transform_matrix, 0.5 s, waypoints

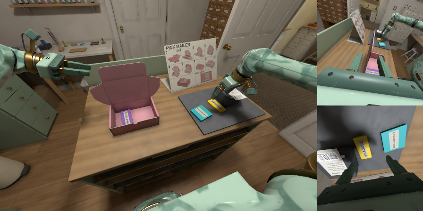R 454 -471 978, 25 4 -97, -12 99 1, 90. L 609 126 1138, 1 -94 -34, -100 -2 3, 44. Base. Head -18 47. Camera 151 -25 1349, 65 -21 -73, -31 -95 0
right matrix: -0.961 -0.121 0.249 0.454 -0.116 0.993 0.036 -0.471 -0.251 0.006 -0.968 0.978; gripper: 0.090
left matrix: 0.039 -0.999 0.012 0.609 -0.340 -0.025 -0.940 0.126 0.940 0.033 -0.341 1.138; gripper: 0.044
base: 0.000 0.000 0.000
head: -0.315 0.820

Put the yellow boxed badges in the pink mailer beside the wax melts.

right matrix: -0.960 -0.119 0.252 0.451 -0.113 0.993 0.035 -0.491 -0.255 0.005 -0.967 0.978
left matrix: 0.039 -0.999 0.012 0.609 -0.341 -0.025 -0.940 0.126 0.939 0.033 -0.341 1.138
